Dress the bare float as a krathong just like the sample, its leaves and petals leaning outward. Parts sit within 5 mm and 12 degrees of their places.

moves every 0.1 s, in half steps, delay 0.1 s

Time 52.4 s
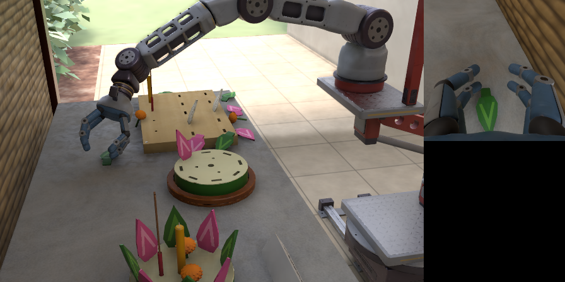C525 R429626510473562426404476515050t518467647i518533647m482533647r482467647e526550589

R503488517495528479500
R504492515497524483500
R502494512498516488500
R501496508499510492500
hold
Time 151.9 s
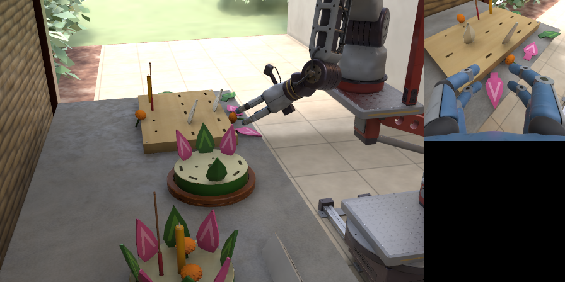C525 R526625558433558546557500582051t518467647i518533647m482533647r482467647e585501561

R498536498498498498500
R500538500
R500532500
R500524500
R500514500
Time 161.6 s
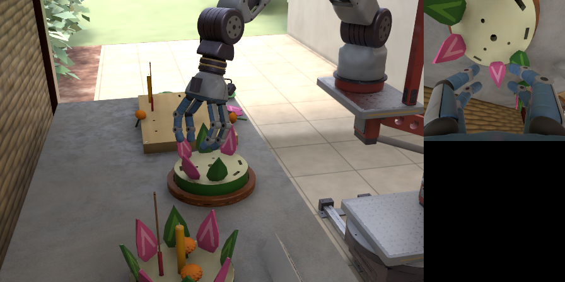C525 R493607484479593469574495433051t518467647i518533647m482533647r482467646e566508568

R515468622478548484500
R515478624477552482500
R515484622477552482500
R513488620475554480500
R513492620473554477500
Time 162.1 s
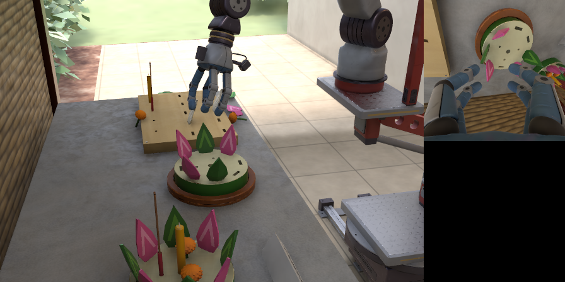C525 R497600513475589461538472412051t518467647i518533647m482533647r482467646e574490589

R514496618474554475500
R514500614474552475500
R512502611472552475500
R512502611472552473500
R511504611470552471500
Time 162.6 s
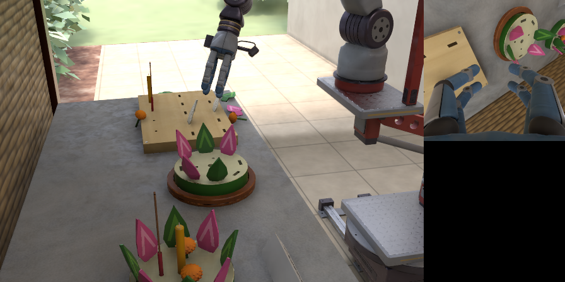C525 R501599542472583452488447416051t518467647i518533647m482533647r482467646e580482606

R512506611470552471500
R511508611470550471500
R512508611469550469500
R511512611469548467500
R512514611469548467500
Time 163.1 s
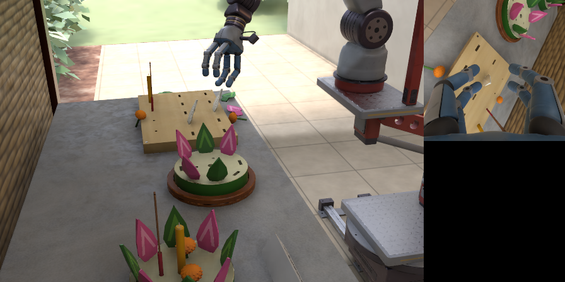C525 R504600569469576443441438449051t518467647i518533647m482533647r482467646e582479619

R512516611469546467500
R514518614469544465500
R514520616470542463500
R514522618470542463500
R513526620470540463500
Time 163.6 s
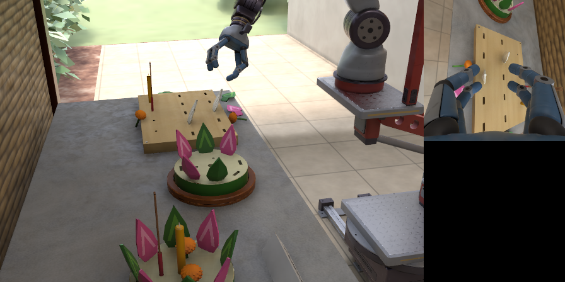C525 R508604597467568435413452494051t518467647i518533647m482533647r482467646e578481634

R513532620469538465500
R513538622469536465500
R514542616473532465500
R511548605477528468500
R511552585482522475500
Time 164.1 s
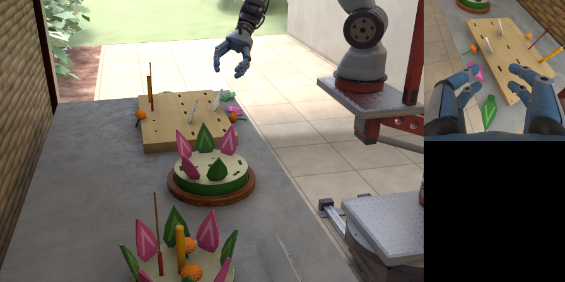C525 R512613627465561429407483532051t518467647i518533647m482533647r482467646e569490655

R506552562485518481500
R504544537490512486500
R501534518493508491500
R501522506
R500510502
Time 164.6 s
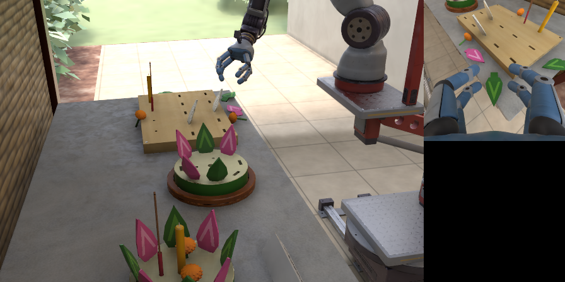C525 R514623638464557426410500544051t518467647i518533647m482533647r482467646e563499666

hold
hold
hold
hold
R501506496
R499514494500502498500
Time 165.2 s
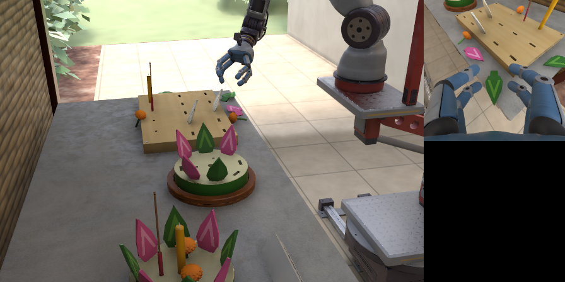C525 R514624638464557427410500544051t518467647i518533647m482533647r482467646e563499666

R499530492
R499538492500502498500
R499540496
R498534498
R498526500
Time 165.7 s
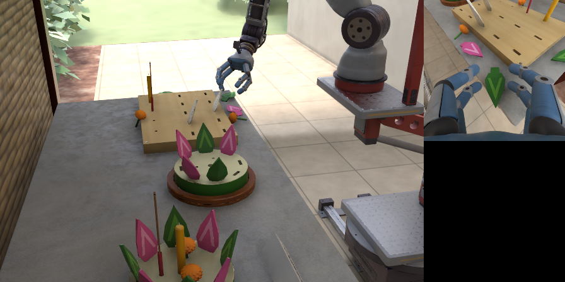C525 R513632637464558427411501545051t518467647i518533647m482533647r482467646e557505669

R500516500
R500508502
hold
hold
Rm500501500r500508500
Rm500497500r500508502
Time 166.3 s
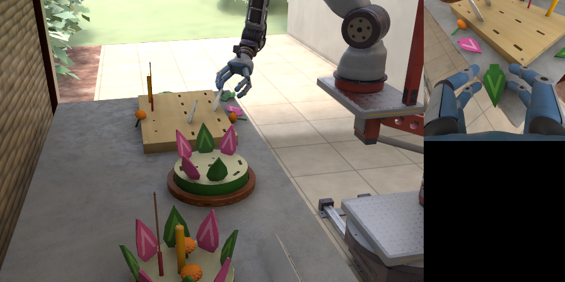C525 R513634637464558427411501545051t518467647i518533647m482533646r482471647e556506670

Rm500490502r500508502
Rr500510501
Rr500512500
Rr500513499
Rr500514498
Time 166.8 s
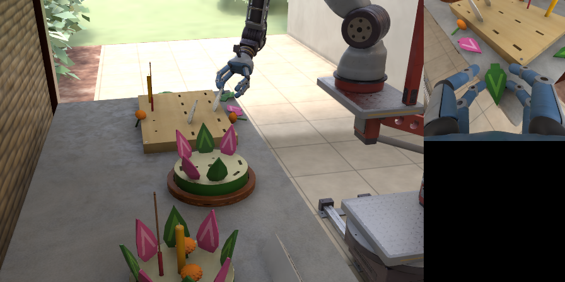C525 R513634637463558427411500545051t518467647i518533647m482530649r482477650e556506670

Rr500514497
hold
Rr500513497
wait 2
R502502498
R504498501
R504488503
R502474500m500491499
R501448492503502496500
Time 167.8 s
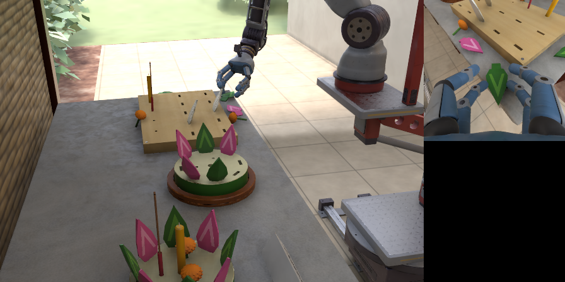C525 R514632637463558427411501545051t518467647i518533647m482531650r482480650e558504669

R499426480504504490500m500490498r500511498
R499410453507506483500
R500408427509506479500r500511498
R502412401512508476500r500512497
R502422389512510474500
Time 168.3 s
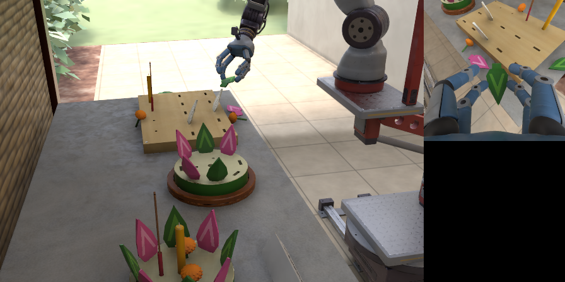C525 R514614627468566432413509549051t518467647i518533647m482531650r482480651e574485648

R501432381515510472500
R500440376515512470500
R500448372517514470500
R501456370517516468500
R501460368519516469500
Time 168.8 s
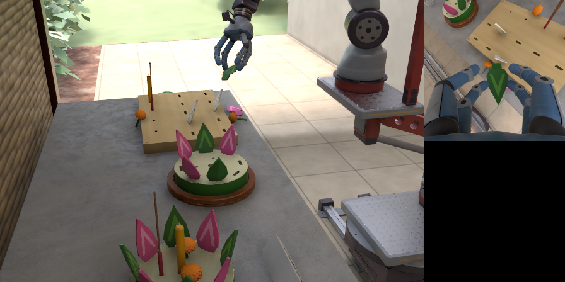C525 R514599597480581445423522560051t518467647i518533647m482532650r482481651e589476626

R499466368519518469500
R501470366521520469500
R501474366521520469500
R502478365523520471500
R499484366523520471500
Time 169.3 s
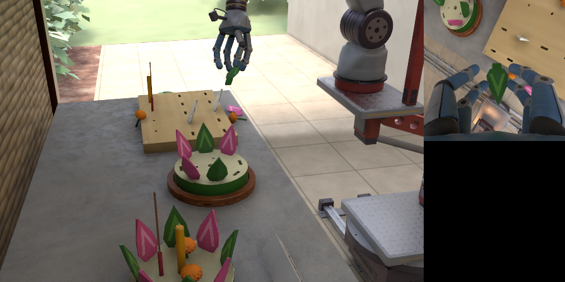C525 R514591561499594465442528576051t518467647i518533647m482532650r482481651e587478612

R500490364525522474500
R500494364525522474500
R502498363524520476500
R500504364524520478500
R502512365524518479500
